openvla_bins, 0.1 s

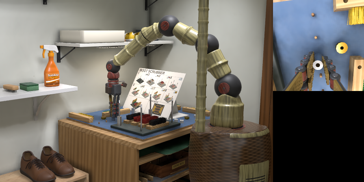R -134 133 2150, -1 99 17, -66 -13 74, 20. Base. Camera 541, 1 -99 -17

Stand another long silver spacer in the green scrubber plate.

129 118 125 128 128 128 23 128 128 128
